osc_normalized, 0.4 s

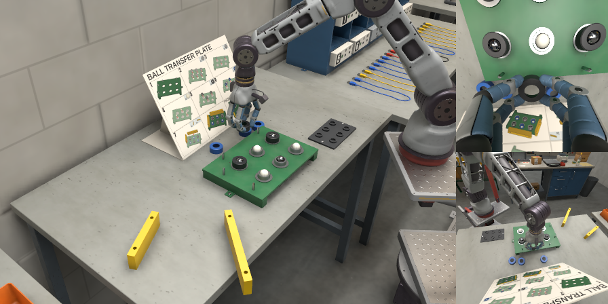R 909 8 101, 0 0 -100, 64 77 0, 24, tips 19 -20 145, 18 20 145, -18 19 145, -18 -20 145. Base. Camera 926 1269 892, 2 -81 -58, -100 -3 1

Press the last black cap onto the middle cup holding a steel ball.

[-0.411, 0.420, 0.017, -0.005, 0.006, 0.038, 0.84, 0.000, 0.000, 0.000, 0.000, 0.000, 0.000, 0.000, 0.000, 0.000, 0.000, 0.000, 0.000, 0.000, 0.000, 0.000]
